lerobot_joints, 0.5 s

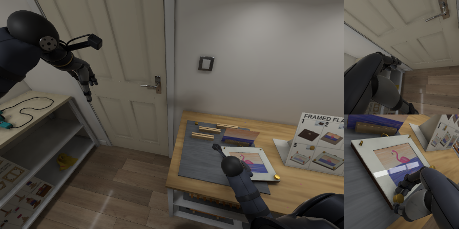R joints -20 14 6 128 -22 -103 75, 311 -392 47, 0 0 -100, 15 -99 0, 20, tips 15 29 124, 24 63 125, 6 65 125, -10 43 56, -22 42 51. L joints 92 32 -63 93 61 -97 51, 610 143 441, 0 0 -100, -100 0 0, 96, tips 15 12 123, 21 -106 124, 4 -106 125, -13 -107 122, -28 -104 102. Torso joints 767. Base. Camera 131 -23 686, 72 -21 -66, -28 -96 0
{"right_j1.pos": -19.5, "right_j2.pos": 14.2, "right_j3.pos": 6.1, "right_j4.pos": 128.3, "right_j5.pos": -21.6, "right_j6.pos": -102.7, "right_j7.pos": 75.1, "right_grip.pos": 21, "right_thumb_x.pos": 14.8, "right_thumb_y.pos": 29.0, "right_thumb_z.pos": 124.0, "right_index_x.pos": 23.8, "right_index_y.pos": 63.2, "right_index_z.pos": 125.1, "right_middle_x.pos": 6.0, "right_middle_y.pos": 65.1, "right_middle_z.pos": 125.3, "right_ring_x.pos": -10.1, "right_ring_y.pos": 43.4, "right_ring_z.pos": 55.7, "right_little_x.pos": -22.1, "right_little_y.pos": 41.7, "right_little_z.pos": 50.6, "left_j1.pos": 92.1, "left_j2.pos": 32.4, "left_j3.pos": -62.5, "left_j4.pos": 92.7, "left_j5.pos": 61.1, "left_j6.pos": -97.5, "left_j7.pos": 51.4, "left_grip.pos": 100, "left_thumb_x.pos": 15.1, "left_thumb_y.pos": 12.0, "left_thumb_z.pos": 123.1, "left_index_x.pos": 21.1, "left_index_y.pos": -105.7, "left_index_z.pos": 124.2, "left_middle_x.pos": 4.0, "left_middle_y.pos": -106.2, "left_middle_z.pos": 125.3, "left_ring_x.pos": -12.5, "left_ring_y.pos": -106.9, "left_ring_z.pos": 121.5, "left_little_x.pos": -28.1, "left_little_y.pos": -104.4, "left_little_z.pos": 102.2, "t1.pos": 767.3, "forward.pos": 0.0, "left.pos": 0.0, "turn_left.pos": 0.0}

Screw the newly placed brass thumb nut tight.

{"right_j1.pos": -44.9, "right_j2.pos": 40.8, "right_j3.pos": 14.7, "right_j4.pos": 131.5, "right_j5.pos": 12.9, "right_j6.pos": -58.7, "right_j7.pos": 46.8, "right_grip.pos": 31, "right_thumb_x.pos": 14.8, "right_thumb_y.pos": 24.5, "right_thumb_z.pos": 123.9, "right_index_x.pos": 23.8, "right_index_y.pos": 69.2, "right_index_z.pos": 125.1, "right_middle_x.pos": 6.0, "right_middle_y.pos": 69.6, "right_middle_z.pos": 125.3, "right_ring_x.pos": -10.1, "right_ring_y.pos": 40.8, "right_ring_z.pos": 63.2, "right_little_x.pos": -21.3, "right_little_y.pos": 40.1, "right_little_z.pos": 56.7, "left_j1.pos": 92.0, "left_j2.pos": 32.4, "left_j3.pos": -62.5, "left_j4.pos": 92.6, "left_j5.pos": 61.0, "left_j6.pos": -97.4, "left_j7.pos": 51.4, "left_grip.pos": 100, "left_thumb_x.pos": 15.1, "left_thumb_y.pos": 12.0, "left_thumb_z.pos": 123.1, "left_index_x.pos": 21.1, "left_index_y.pos": -105.7, "left_index_z.pos": 124.2, "left_middle_x.pos": 4.0, "left_middle_y.pos": -106.2, "left_middle_z.pos": 125.3, "left_ring_x.pos": -12.5, "left_ring_y.pos": -106.9, "left_ring_z.pos": 121.5, "left_little_x.pos": -28.1, "left_little_y.pos": -104.4, "left_little_z.pos": 102.2, "t1.pos": 767.9, "forward.pos": -0.1, "left.pos": -0.1, "turn_left.pos": 0.0}
